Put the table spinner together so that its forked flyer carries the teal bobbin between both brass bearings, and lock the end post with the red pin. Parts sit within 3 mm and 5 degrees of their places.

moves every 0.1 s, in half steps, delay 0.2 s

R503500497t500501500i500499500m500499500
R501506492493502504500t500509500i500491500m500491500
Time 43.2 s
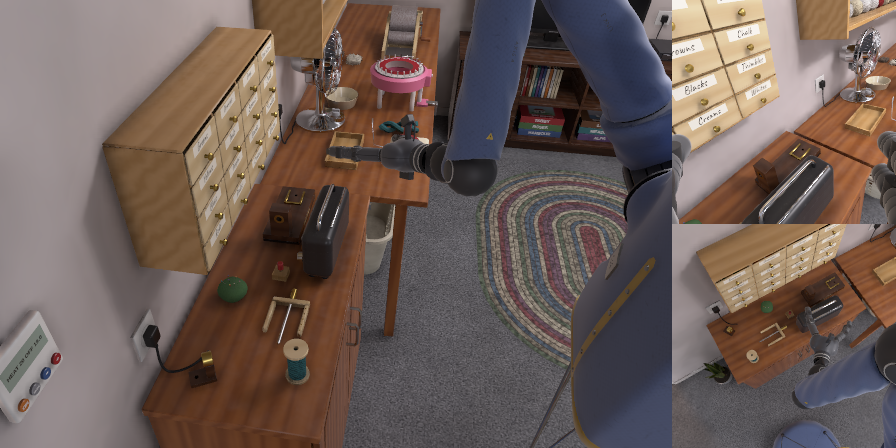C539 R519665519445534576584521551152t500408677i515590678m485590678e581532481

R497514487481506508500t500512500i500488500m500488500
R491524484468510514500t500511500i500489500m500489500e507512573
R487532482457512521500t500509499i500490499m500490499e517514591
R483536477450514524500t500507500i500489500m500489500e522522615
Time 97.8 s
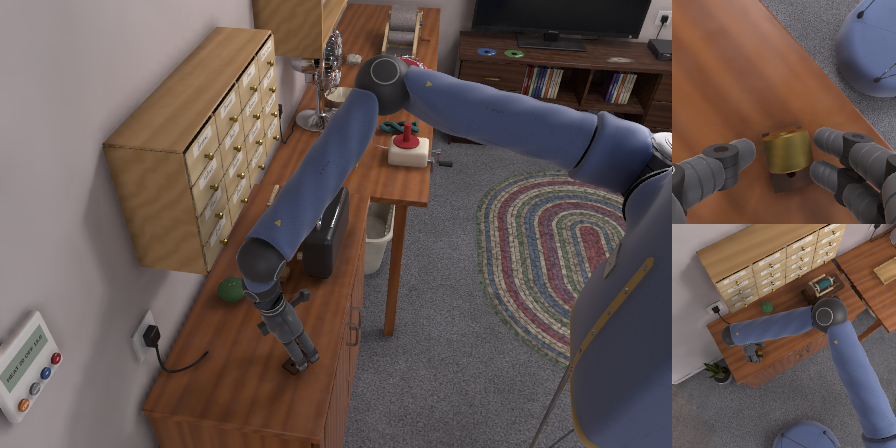C539 R478760449523596513558497419048t500464676i515534678m485534678e531616501

hold
hold
R504502499
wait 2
R503500497
hold
Rt500508500i500492500m500492500
Rt500511500i500488500m500488500
Rt500511500i500488500
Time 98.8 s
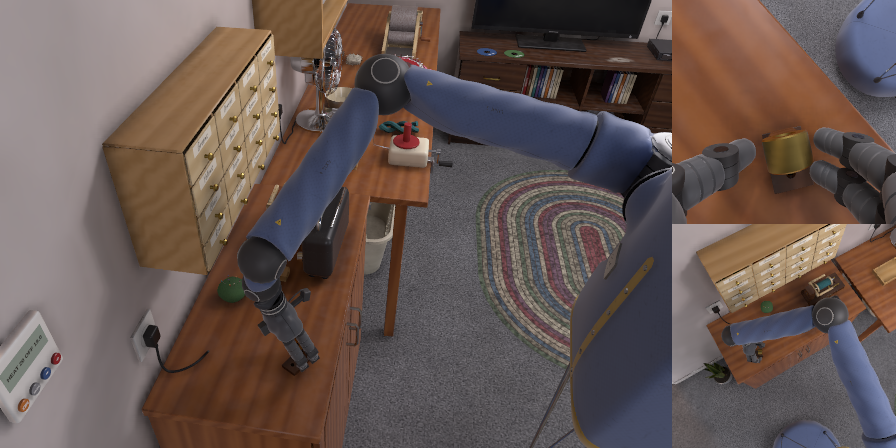C539 R478760449523597513558497419048t500464676i515534678m485534678e531616501

Rt500511500i500488500m500488500
Rt500502500i500498500m500498500
Rt500508498i500494498m500494498
Rt500513494i500490495m500491496
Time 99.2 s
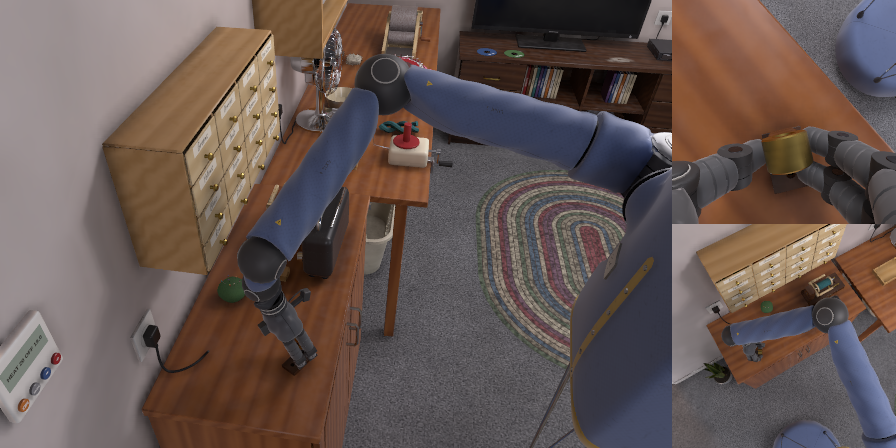C539 R478760449523596513558497419021t500477676i515521678m485521678e531616501

Rt500518493i500486495m500487495
R503492497t500515494i500486495
R503476497t500514495i500483494m500493498
R503462497i500481493
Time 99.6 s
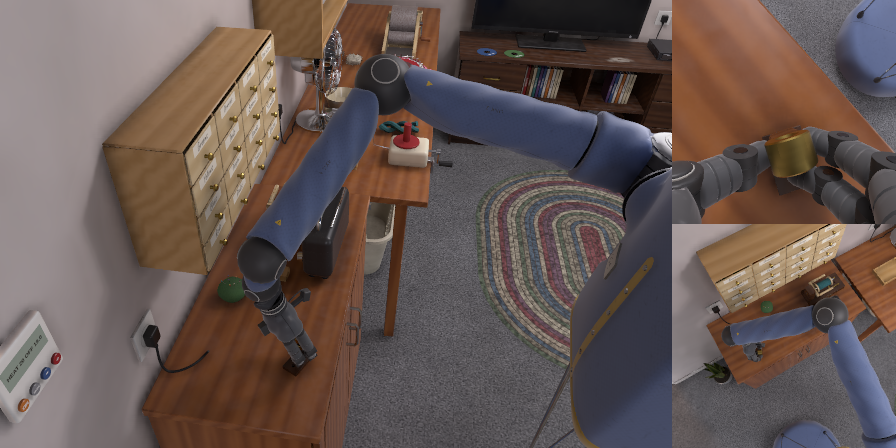C539 R479760449523596513558497419012t500482675i515522678m485511674e531616501

R503456497i500480493
R503458497t500513495
R500464497
R503476497
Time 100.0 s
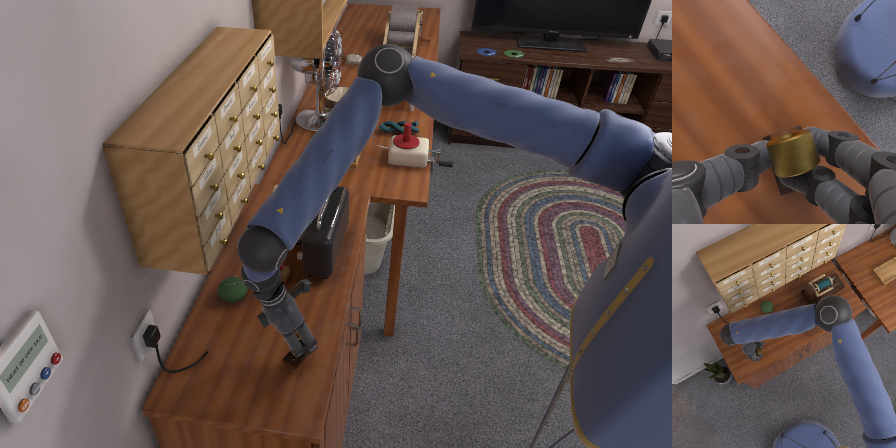C539 R479752449523597512558497419010t500483675i515523678m485506673e533612503

R503490497
hold
hold
hold
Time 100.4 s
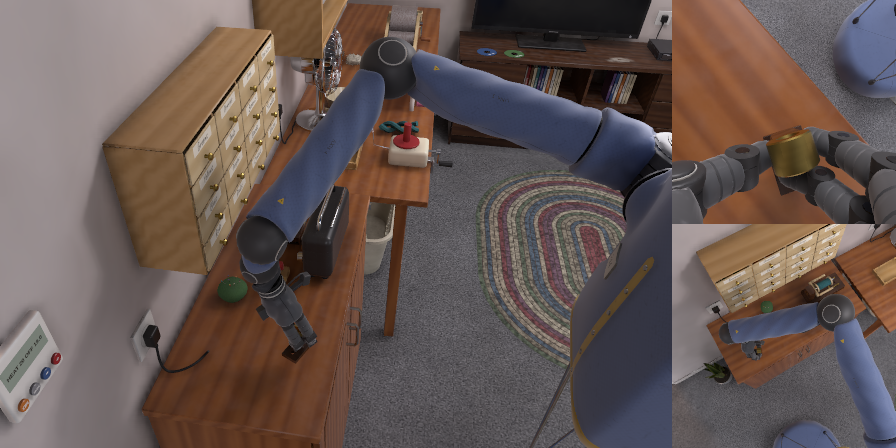C539 R478748449523597512558497419009t500483675i515523678m485506673e534608503

R499492517501506510500
R495484541500512518500
R493472569501520528500e532496575
R491468582500526534500e544492589
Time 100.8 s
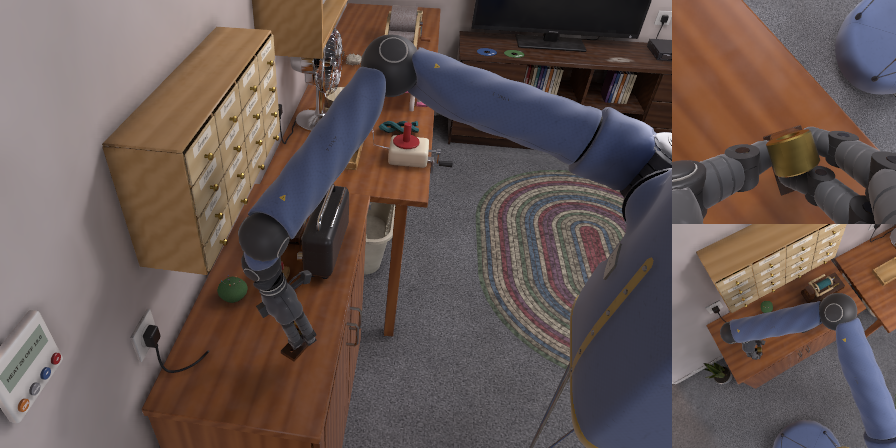C539 R478747452519597512556500417009t500483675i515523678m485506673e535608505

R488464591500528537500e553496599
R485462594498530538500e557504601
R485462597497532539500e561510600
R485462600497532539500e563512593
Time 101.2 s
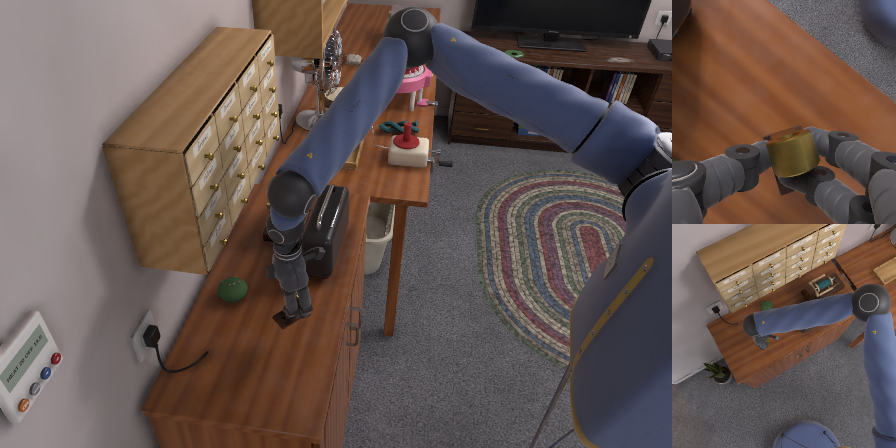C539 R475740470497599511539511409009t500483675i515523678m485506673e547601526

R486462601497532537500e563518586
R488464600494532534500e562526582
R488464600493532532500e563530577
R489466601492532531500e560534570
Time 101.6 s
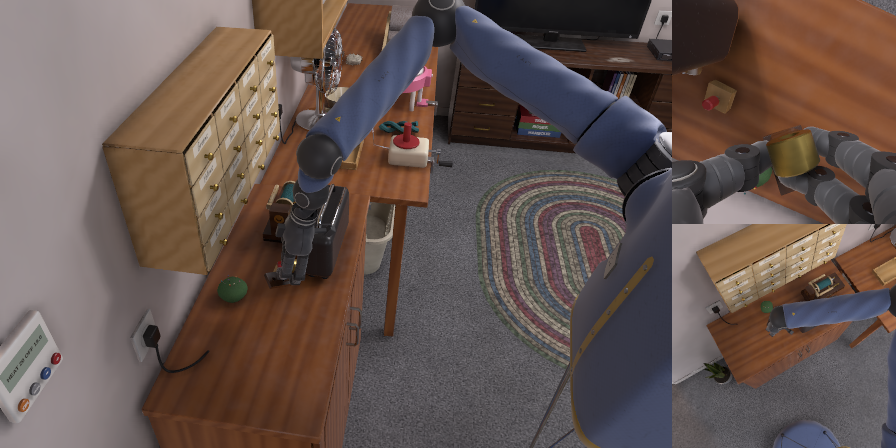C539 R471732491473595512512516402009t500483675i515523678m485506673e563599548

R492470604492532528500i500479493m500499500e560538567
R494474605490532525500e557540561
R501480607488534523500e559542557
R505482608488534520500e558544553
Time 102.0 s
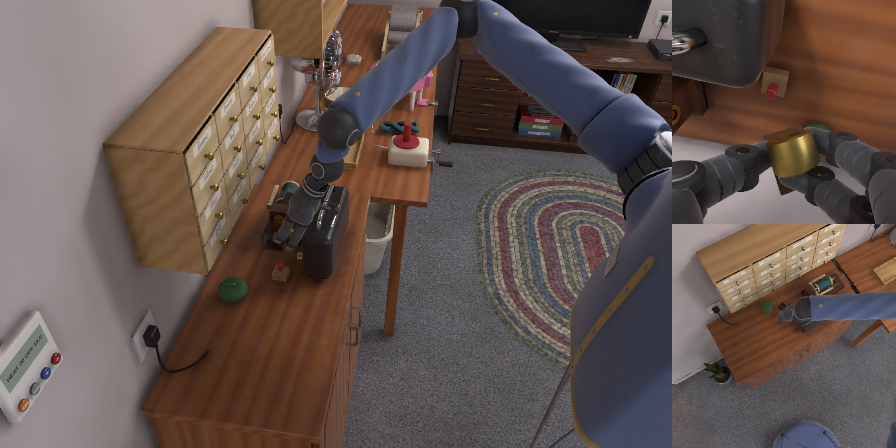C539 R468725514456589515486510401009t500483675i515523678m485506673e581601565

R510486607489532518500e553548547
R513490607486532514500e549548542
R517494606485532513500e548546538
R517496606483532511500e543542532
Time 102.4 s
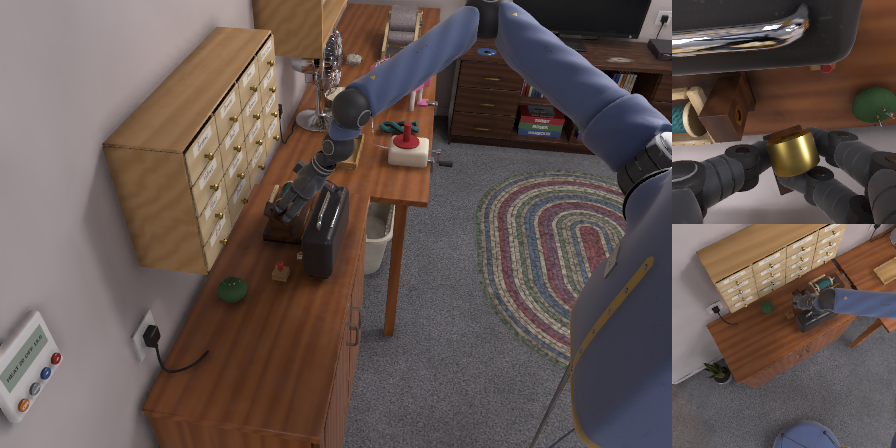C539 R469722537449584518463497407009t500483675i515522678m485505673e598606578

R520500607482534510500e536544527
R521502605479536510500e534544524
R524506606477538507500e527542519
R524508606473540505500e517540514
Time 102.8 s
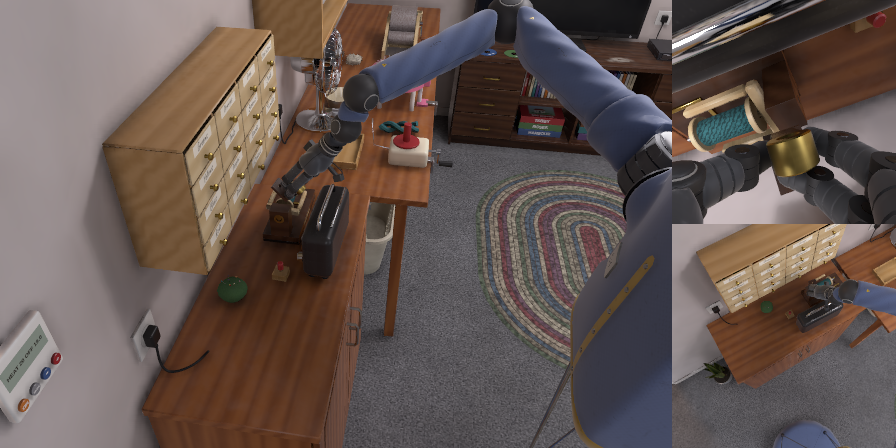C539 R472722561447582520442482421009t500483675i515522678m485505673e614612587

R524512606470544505500e506540510
R523518607466548503500e495540507
R519526602460552500500e477542501
R513532599458556497500e458538494
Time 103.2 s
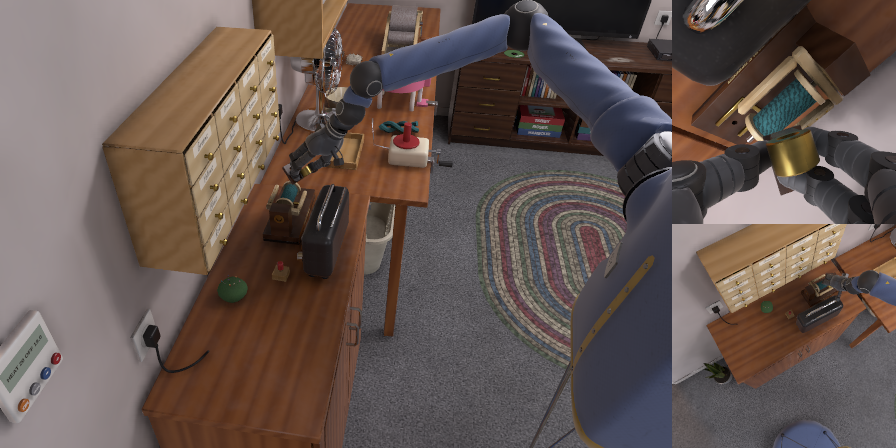C539 R477724584450584519422465447009t500483675i515522678m485505673e626619592

R506540590455556494500e437540488
R495544575455554494500e416544482
R487552553457552489500e396546473
R482558534457548487500e378552465
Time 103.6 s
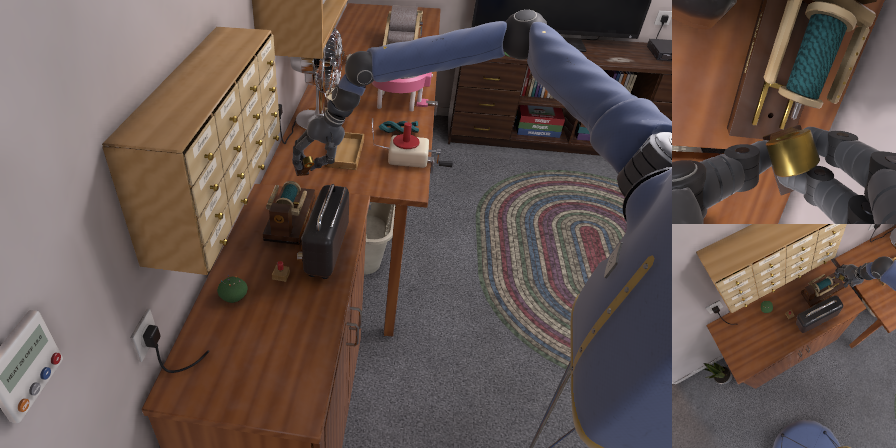C539 R479732604458590509409459494009t500483675i515522678m485505673e627625594

R475560514457542487500e369560457
R474558501461538488500e371562450
R479546491471528491500
R487530490481518493500t500512496i500478492
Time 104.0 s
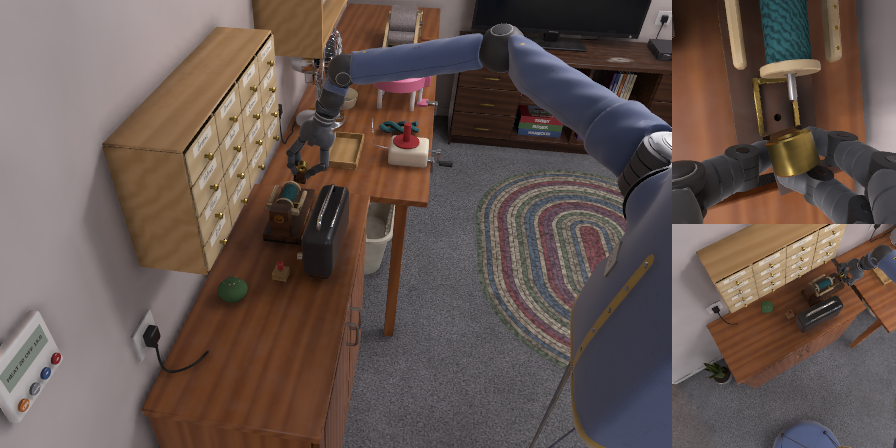C539 R475745611467594492411472537009t500483675i515522678m485505673e614632590

R495512494490510498500
R500504494497504500500
hold
R503500497t500512495i500481493m500501501
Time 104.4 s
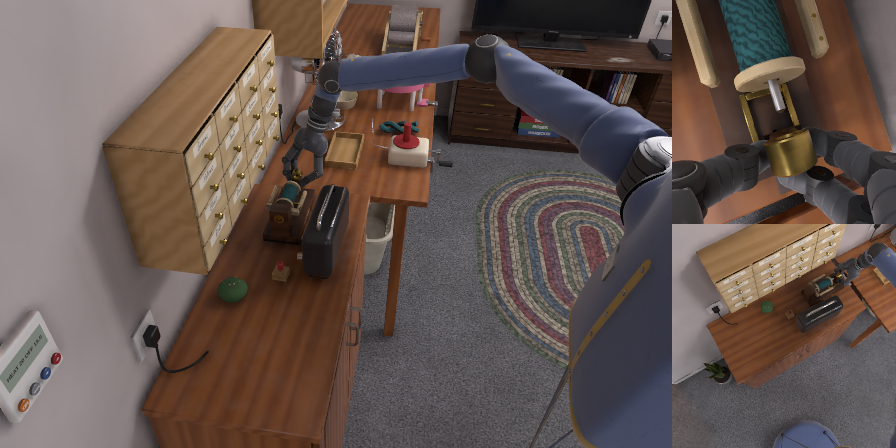C539 R472750610470594484416481550009t500482676i515522678m485505673e605638587

R503504497500500497500t500511496i500482494m500502502e426516466
R502506493500498494500
R500506487499498493500t500510497i500483494m500502501
R502512490499500493500i500484494
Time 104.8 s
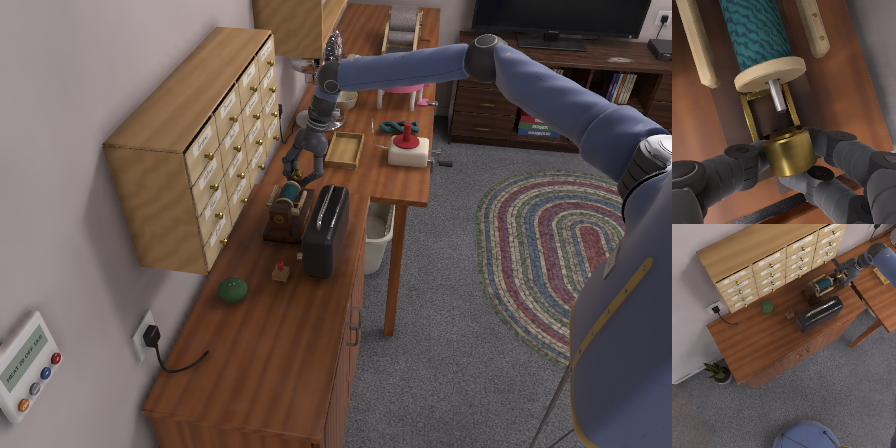C539 R472750609471594484415482550010t500481676i515522678m485507674e604638587

R503508495t500509497i500485495m500502500
R509506495t500508497i500486495
R510504494500500497500t500507497i500487495m500503501
R507506496498500491500i500486495
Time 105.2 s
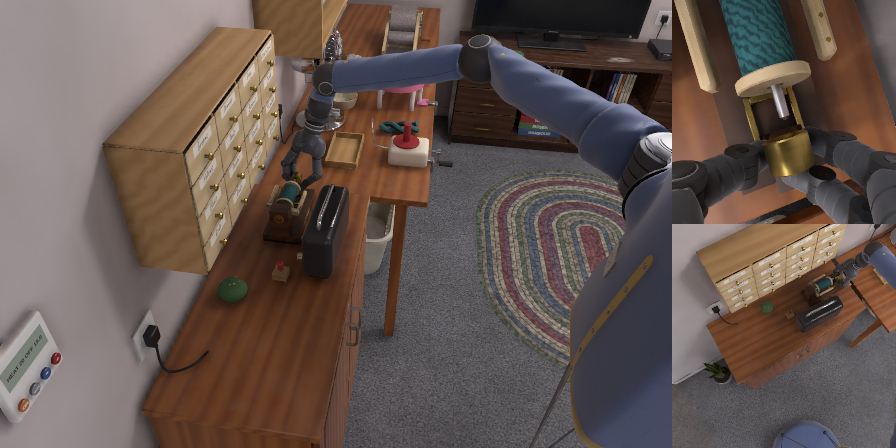C539 R471752608474595483414485550012t500481677i515521678m485508675e600637585

R502506496498500486500
R498510494499500483500t500509497i500485495m500499500
R500510494498500486500t500509496
R505508493498500491500t500510496i500484494m500498499
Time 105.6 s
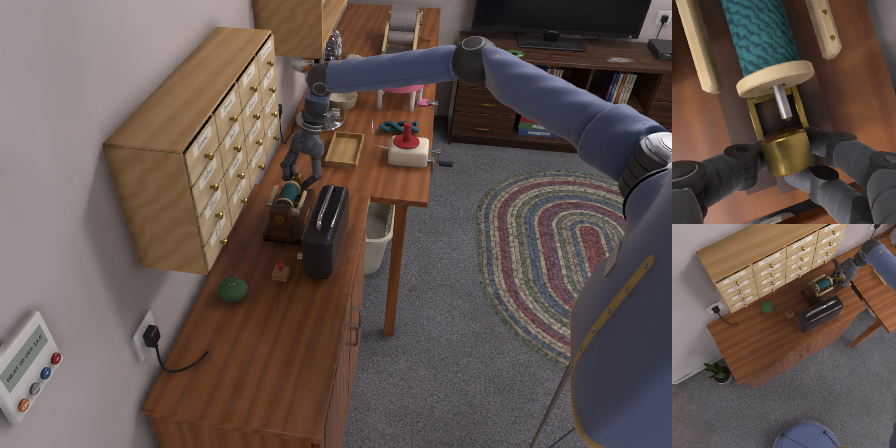C539 R472753608480596482414491550013t500481676i515521678m485510675e595637582

hold
hold
R506508492i500483494
R505510488502502496500t500510496i500482494m500499500
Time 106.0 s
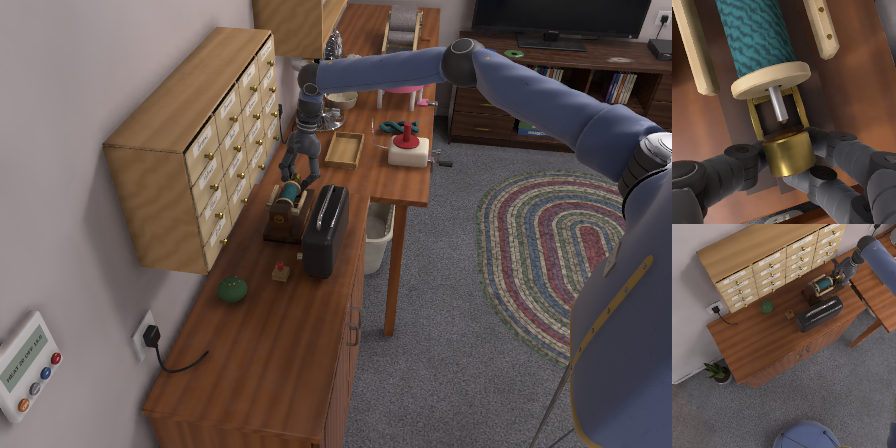C539 R471753608484597481413496550011t500481676i515522678m485509675e588637578

R503508482t500511496
R503508476
R504508473
R504506473500500500500
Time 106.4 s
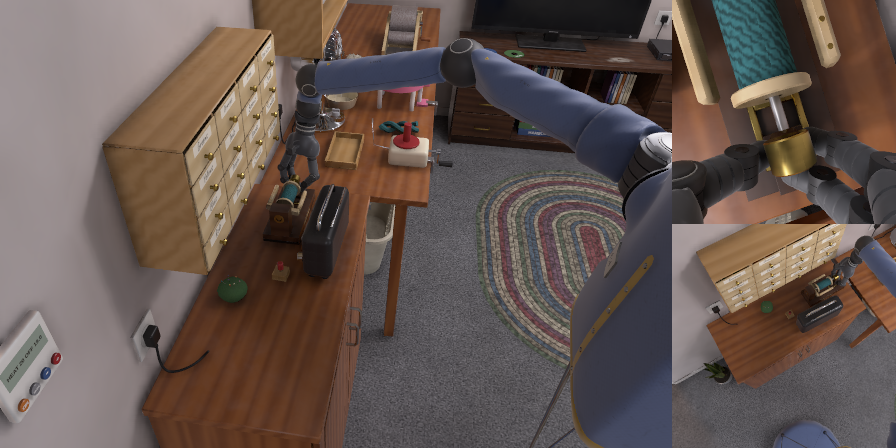C539 R470753606485597482414496550011t500482676i515522678m485508675e587637578

R502506475
R503506476
R503506479t500509497
R503506485
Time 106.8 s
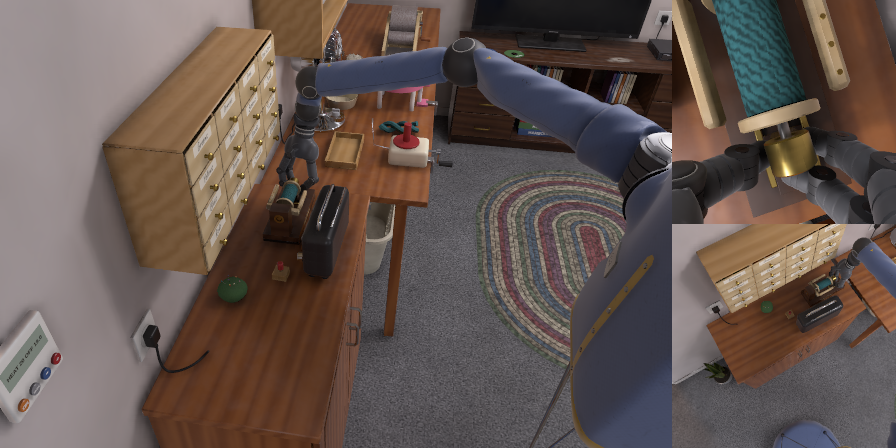C539 R470753601485597482414496550011t500482676i515522678m485508674e589637578

R505506490
hold
hold
Rt500506498i500488496m500501500
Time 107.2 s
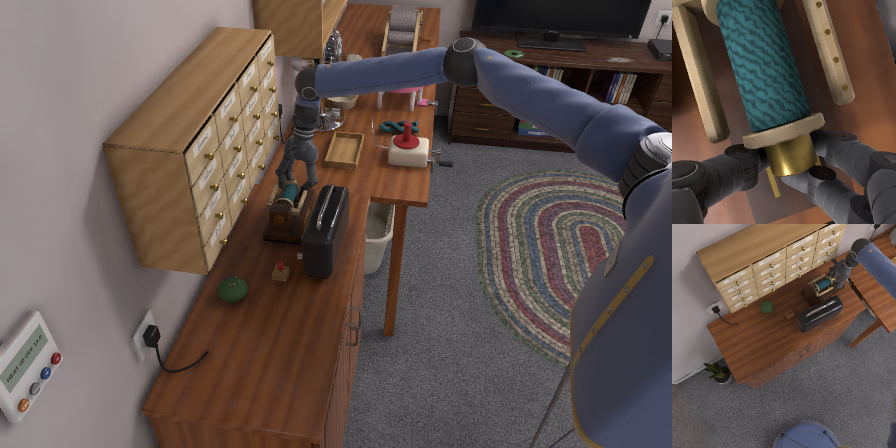C539 R469753599485597482414496550011t500482676i515522678m485508674e589637579

Rt500502499i500496499m500501500
Rt500499500i500501500
Rt500498500i500502500m500502500
R505506496t500497500i500503500m500503500
Rt500496500i500503500m500505500
Rt500489500i500508499m500515502
Rt500491501i500505500m500516503
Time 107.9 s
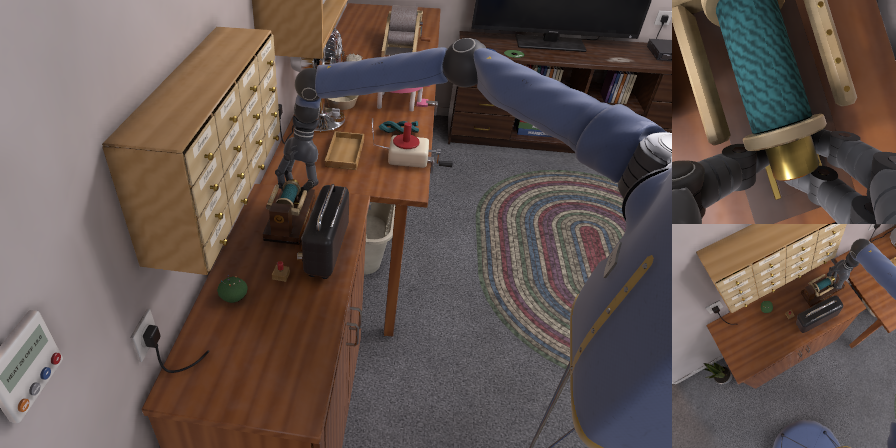C539 R469754599485597482414496550015t500479676i515525678m485510674e589637579

Ri500502500m500514503
Rm500508502
R507502499
R508492509
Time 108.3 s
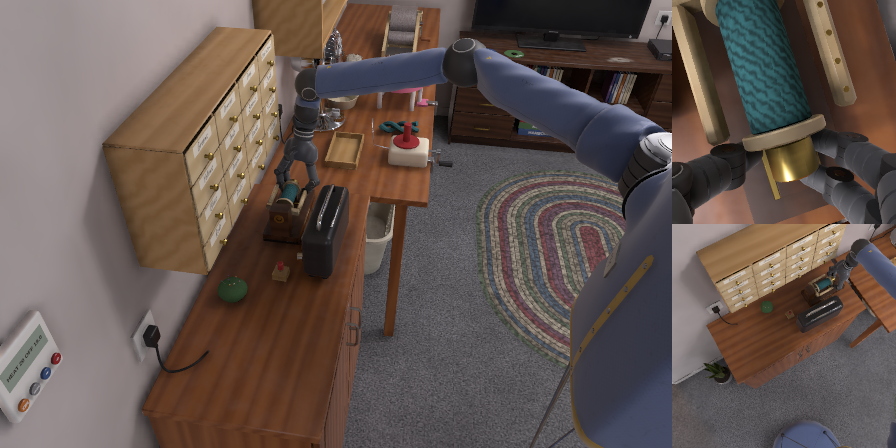C539 R469754599485597482414496550035t500470677i515530678m485525677e589637579

R511478522m500501500
R511456528499500498500e426502453
R512442527m500501500e425490449
R508440522e422498448
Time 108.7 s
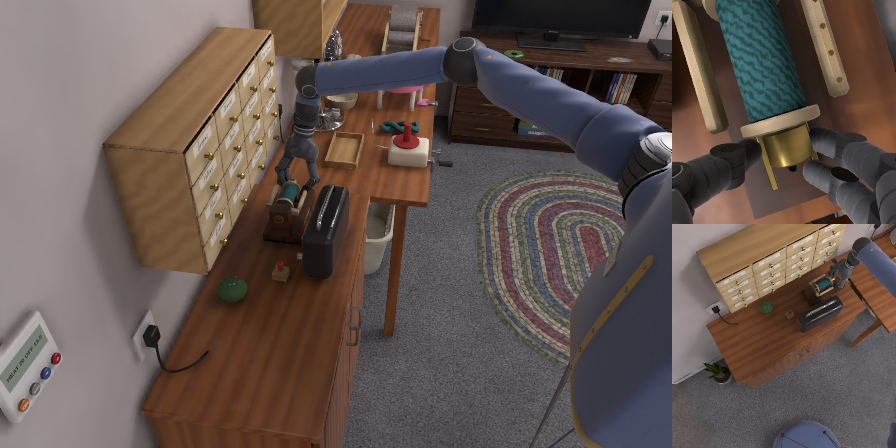C539 R470751602485597482413496550037t500470677i515529678m485528678e589636579

R509456516e420512450
R510482505
R507500499
R507506496
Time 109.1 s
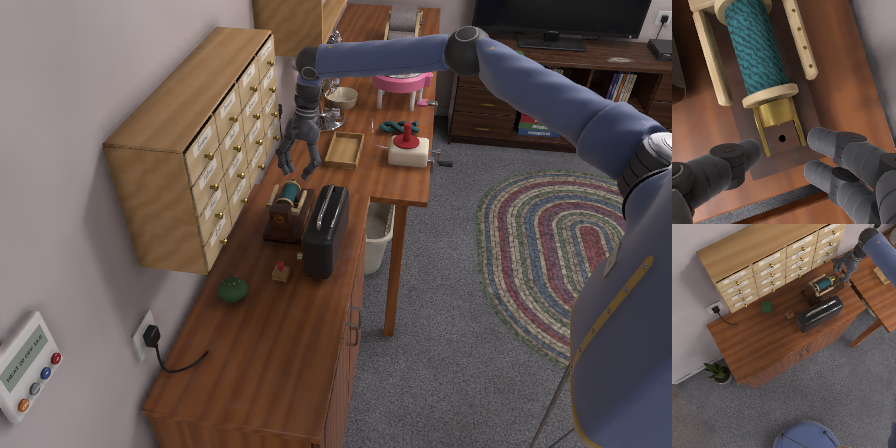C539 R471739607485597482414496550037t500469677i515529678m485529678e589629578

hold
R509502495502498499500t500505500i500495500m500496500
R512494490508486503500t500506500m500495500
R516484481515472508500i500494500
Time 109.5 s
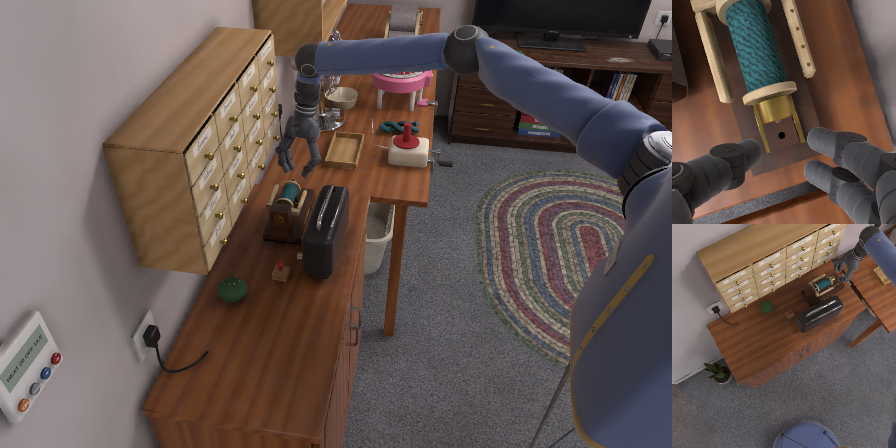C539 R471739608485597482413496550037t500469677i515529678m485529678e589629578

R525474474523456512500t500505500i500494500m500495500
R528470465530444514500t500501500i500499500m500499500
R529468463534436516500t500506498i500496499m500496499e515476503
R527468461534434516500t500501500i500499500m500498500e514474501
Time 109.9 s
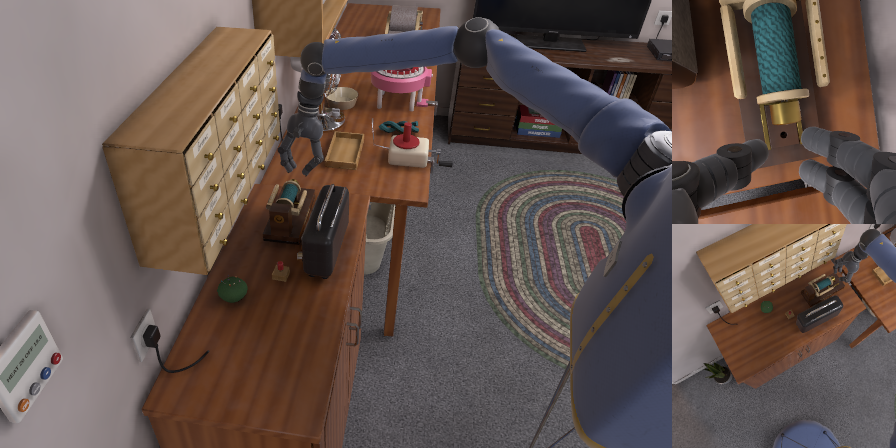C539 R473735605483598489406487532026t500476677i515523678m485524678e597624582

R524468461534432513500t500505499i500496499m500497500e510480499
R522468458536432511500t500508498i500493498m500495499e503482497
R519472458537432510500t500499500i500500501m500499500e500500500
R515470456538432507500i500502501e494506500
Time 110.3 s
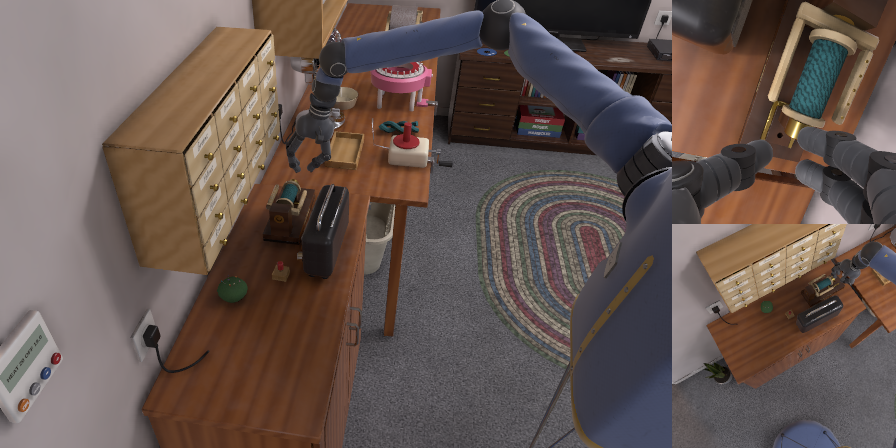C539 R477729598474597503405475480020t500479676i515521678m485521678e611615587

R512470456538430504500m500502501e491520502
R508466457539430503500e486514499
R508468457543430501500e482502494
R505466456543428498500e477494491
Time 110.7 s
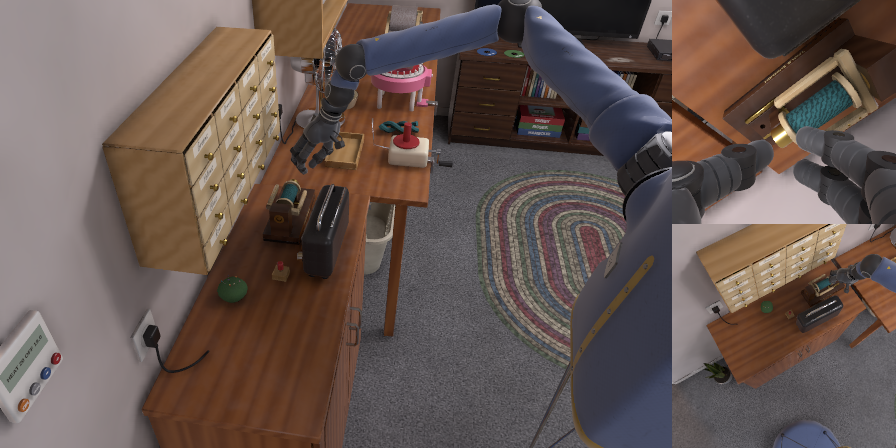C539 R480722589464592513430483431019t500479676i515520678m485520678e621613589

R504468455543428495500e474508494
R502468456544428494500
R502472456546428492500
R502470456546428492500
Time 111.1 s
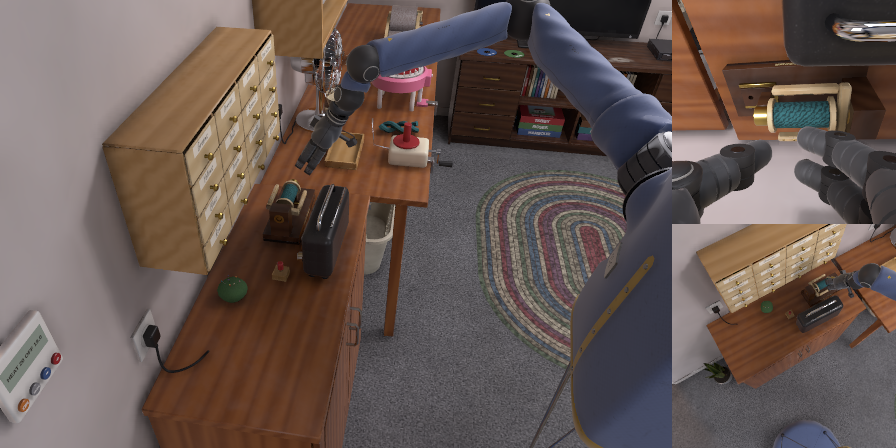C539 R481715581456588520475510404020t500478676i515521678m485520678e625611590

R502474453546428490500
R504478455546428487500e468508493
R502482453546426487500e465510493
R502486456546428487500e464498489
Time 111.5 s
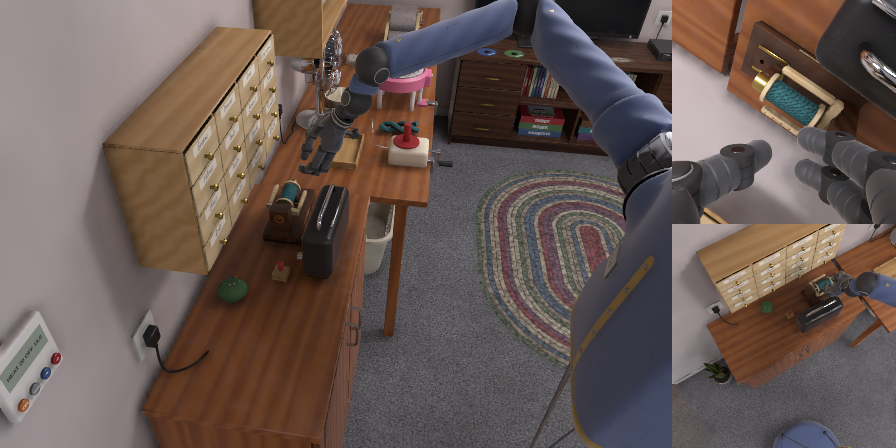C539 R480709572450583524527541413020t500478676i515521678m485520678e626608590

R501488455549428487500e460486484
R501492455550428484500e458504488
R497494453550428484500e457518492
R497502453548428483500
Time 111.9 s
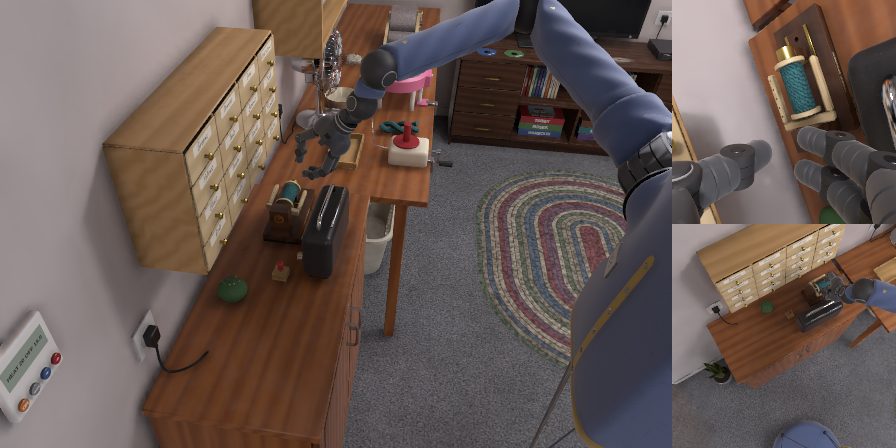C539 R480706563445580524568559457020t500478676i515521678m485520678e625606589

R492504454548428483500
R488506452550426481500
R483514449550426481500e435508479
R479522447548428480500e427520478
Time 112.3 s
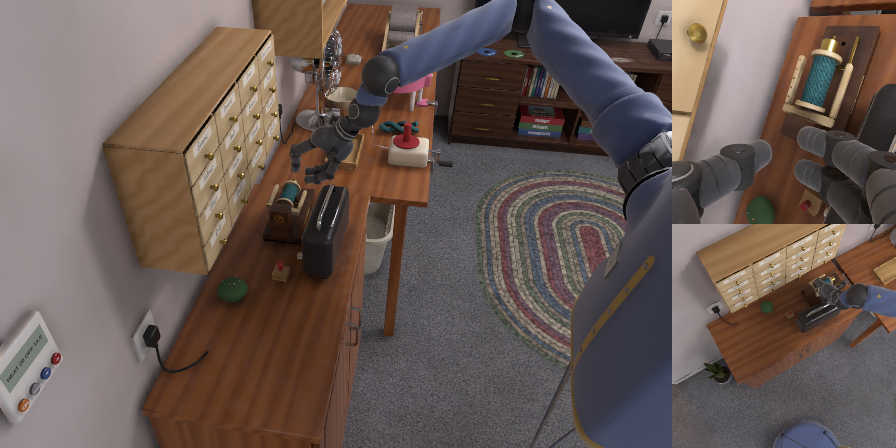C539 R479706554443579523582554519020t500478676i515521678m485520678e622605588

R470536447546428480500e414514470
R465546443546428477500
R462554440543430477500
R464562439540432473500e390524451
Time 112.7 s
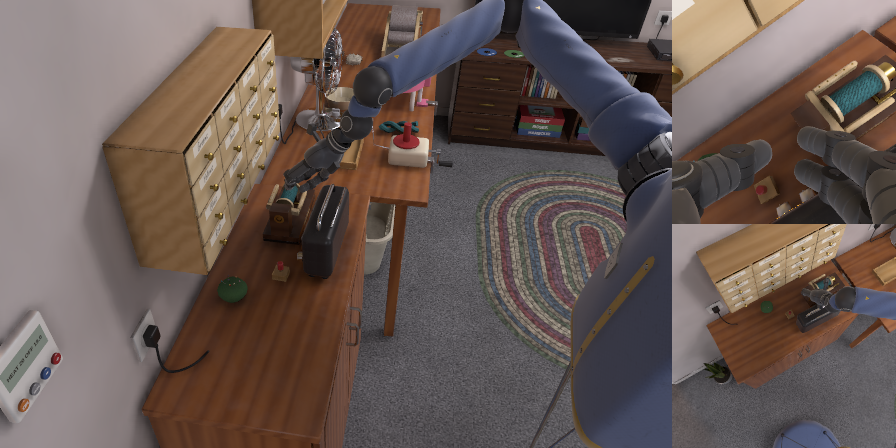C539 R474711544443580520562526574020t500478676i515521678m485520678e612604584

R469574439535434470500e386542450
R474580438530440467500e379540438
R486582441523452462500
R495580444516464460500
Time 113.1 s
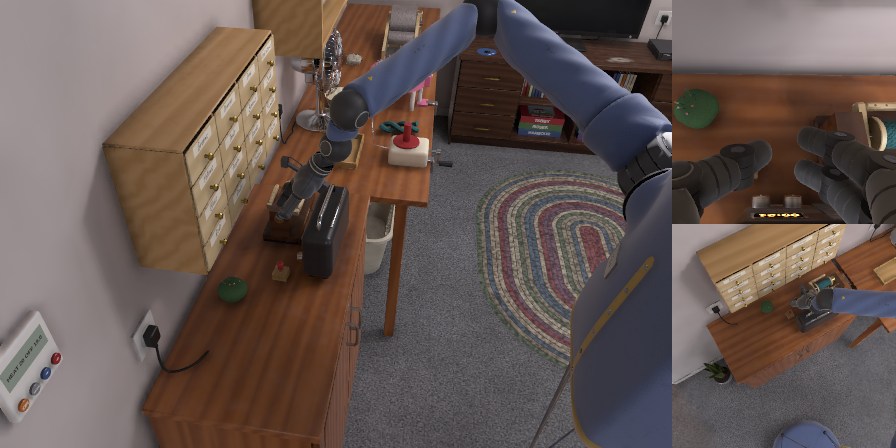C539 R466724532450585517519492598020t500478676i515521678m485520678e594604575

R498568452509480461500
R500558460503494463500
R499542472501500470500
R502530480502502480500
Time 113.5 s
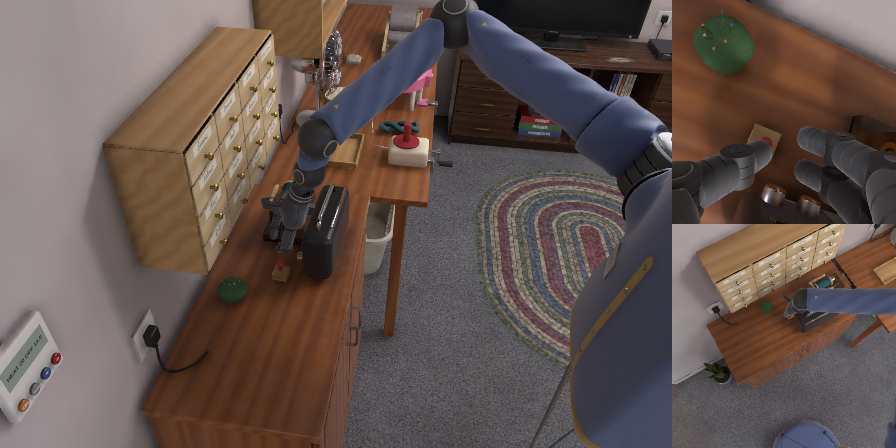C539 R464741521471594516488479597020t500478676i515521678m485520678e573606560

R502514490502502490500
hold
hold
hold
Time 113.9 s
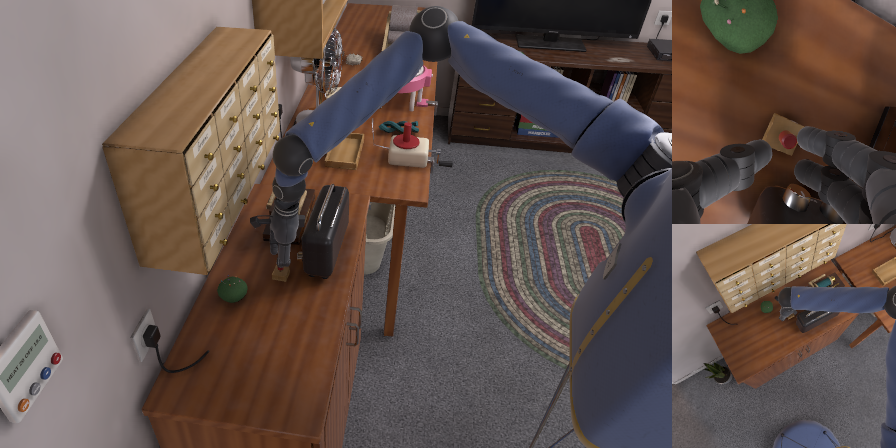C539 R464748517486598517485481597020t500478676i515521678m485520678e563609551

R501518502
R500536506499500498500
R499544508
R498538507
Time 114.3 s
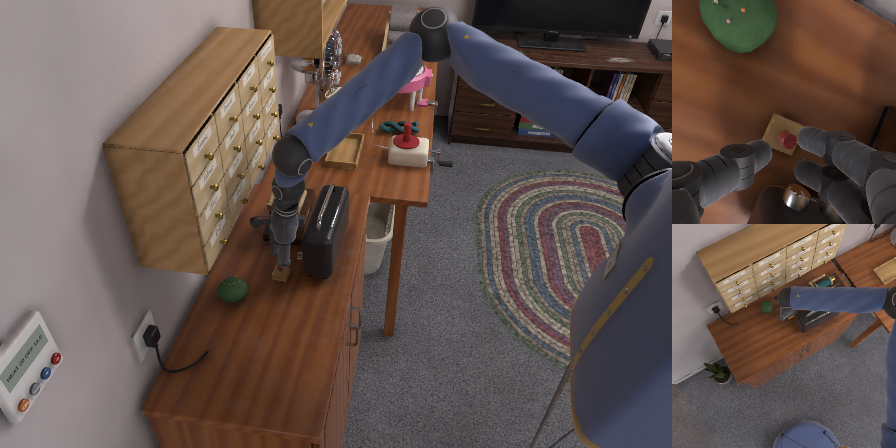C539 R464749517486598517485481597020t500478676i515521678m485520678e562610551

R500528503
R500520500
R499510498
hold
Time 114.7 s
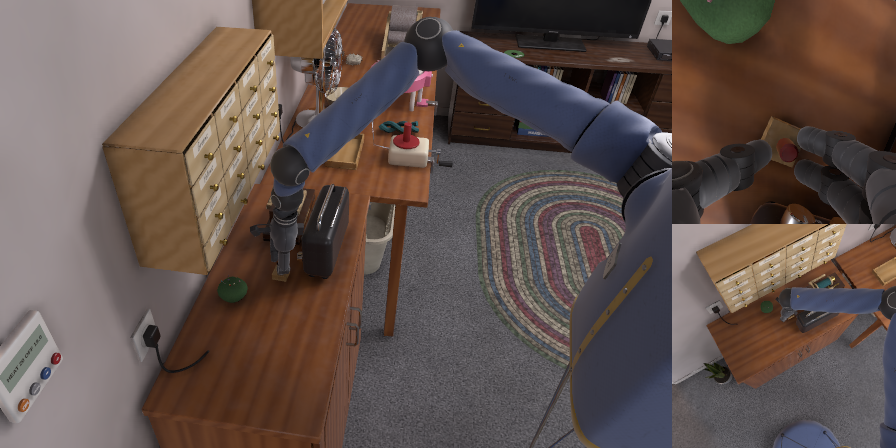C539 R464757519487598516485482597020t500478676i515521678m485520678e561615551

hold
hold
Rt500504501i500494500m500495500
R503500497
Rt500504500m500495500
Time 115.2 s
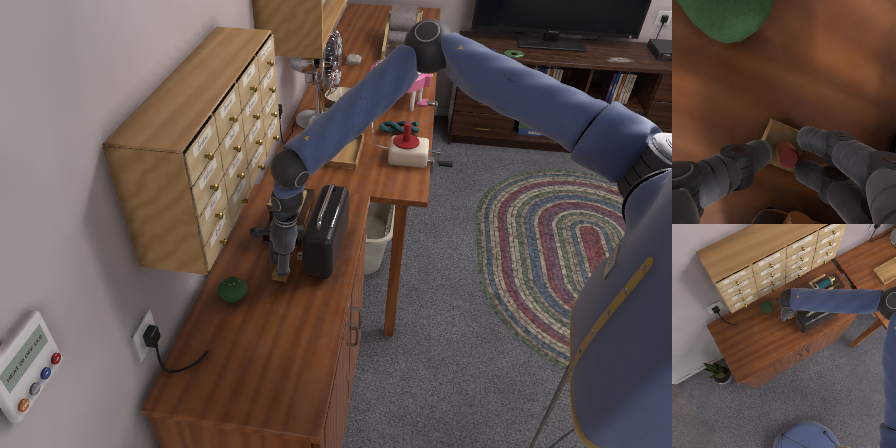C539 R463758520487598517485482597020t500478676i515521678m485520678e560616551

Rt500506500i500494500m500495500
Rt500506500i500494500m500495500
Ri500494500m500495500
Rt500502499i500498499m500499499
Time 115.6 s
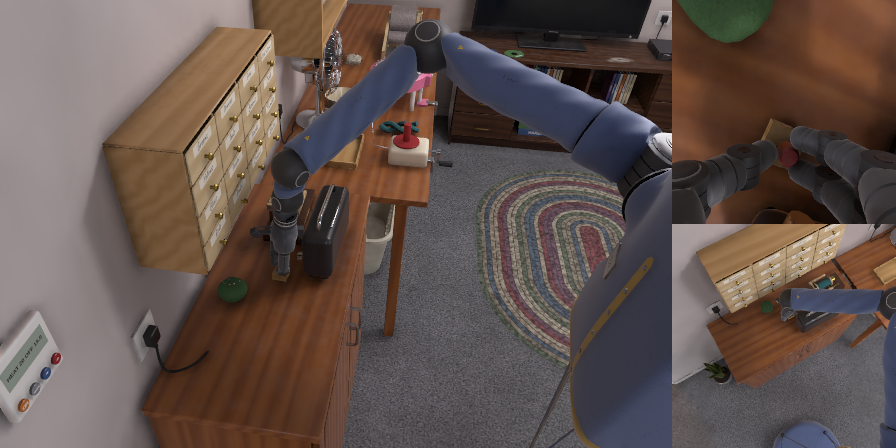C539 R463758520487598517485482597008t500484677i515514679m485515678e560616551

Rt500504497i500497498m500497498
Rt500507496i500495497m500495497
Rt500509496i500494497m500494497
R503492497t500508497m500494498
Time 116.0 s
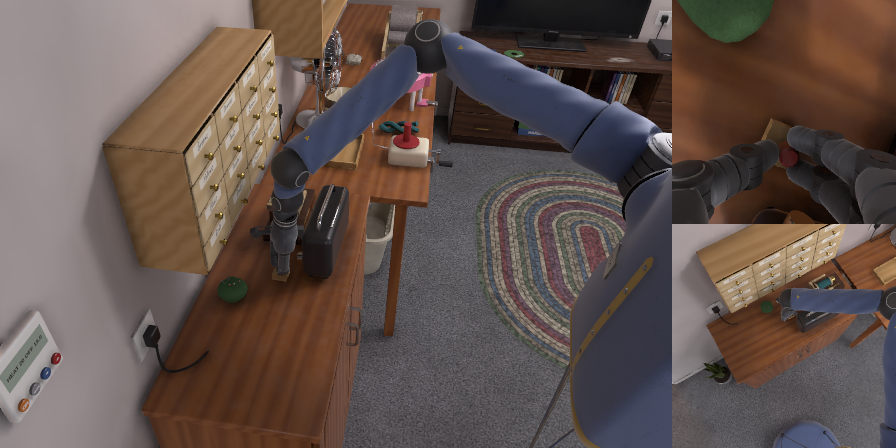C539 R463758520487598517485482597005t500485677i515512678m485513678e560616551

R503480497
R503470497
R500466497
R500468497
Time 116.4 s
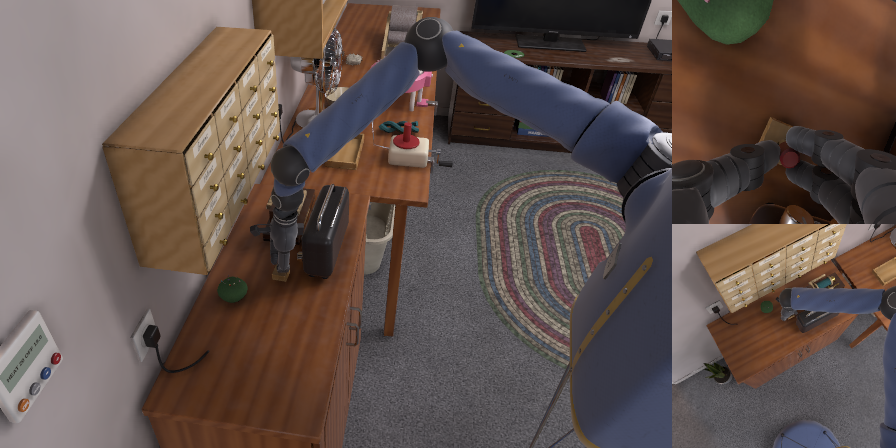C539 R463756520487598517485482597004t500486676i515511678m485513678e561615551

R503470497
R503476497
hold
hold
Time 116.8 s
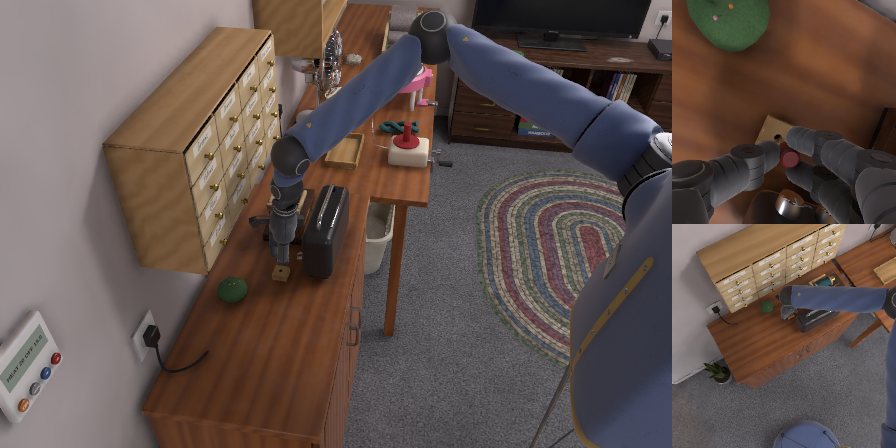C539 R463749520487598517485482597004t500486676i515511678m485513678e562611552

hold
hold
R503490500502498509500
R504478505503496519500
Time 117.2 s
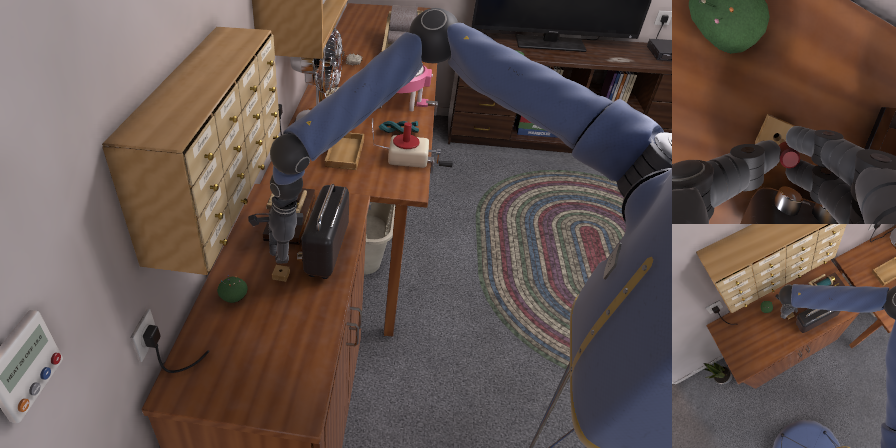C539 R463748520487598517485482597004t500486676i515511678m485513678e563610552

R505464512503496529500e529504531
R503454516501496536500e545502543
R504442523497506539500
R505434530492520541500
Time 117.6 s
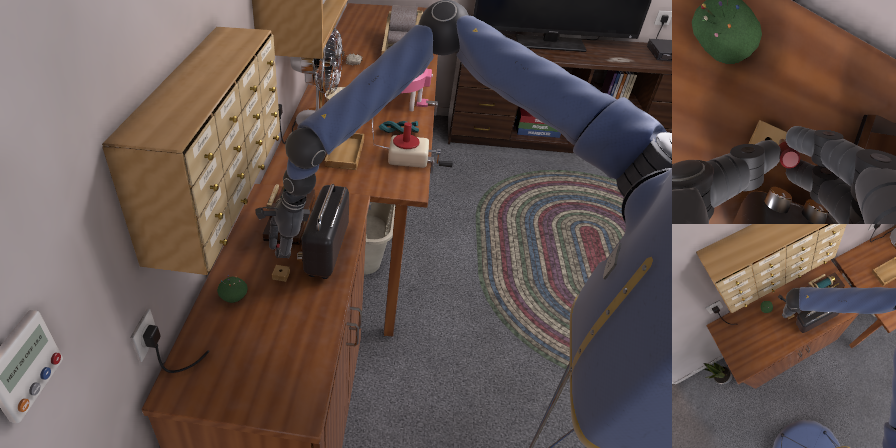C539 R463743522472594518485477596004t500486676i515511678m485513678e569607557

R511424541484536540500
R520422548474548538500
R531420555465558535500
R538426557459564532500e573528548
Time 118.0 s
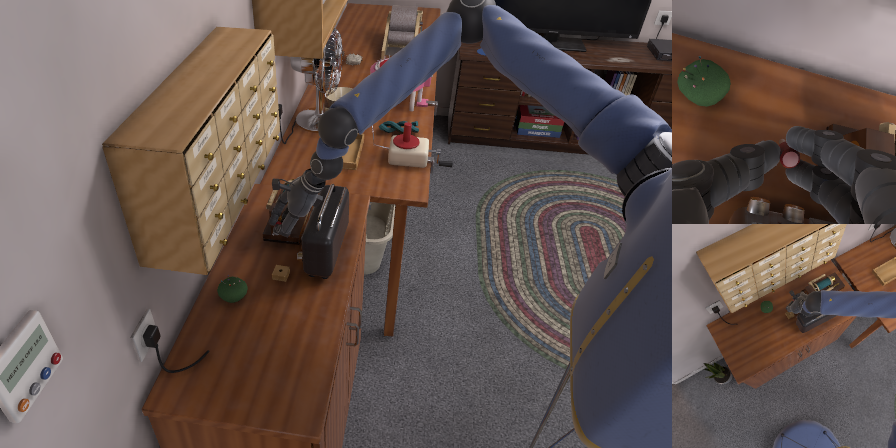C539 R464728529450584519509484598004t500486676i515511678m485513678e587606571

R541436557455568528500
R541444554453570525500
R538458554453572522500
R534468552450572522500e530530519
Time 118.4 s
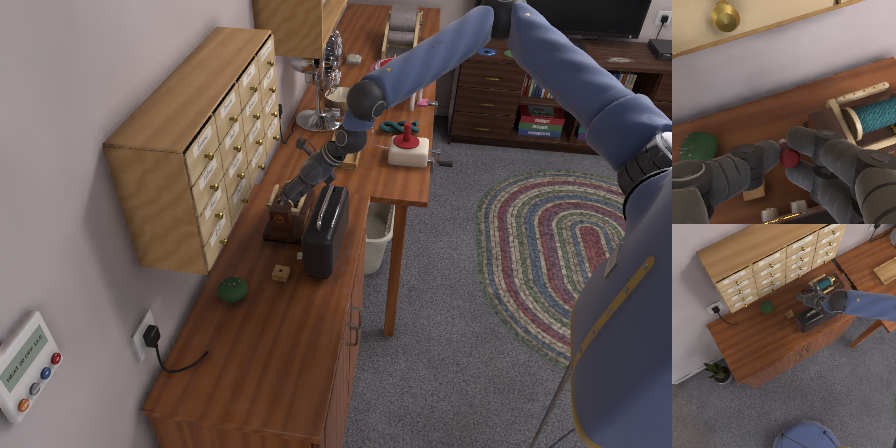C539 R471713542440578521553519583004t500486676i515511678m485513678e608608583

R526478549449570520500e520530514
R522484550449570520500e512530511
R517492548450572519500
R512496548450572519500
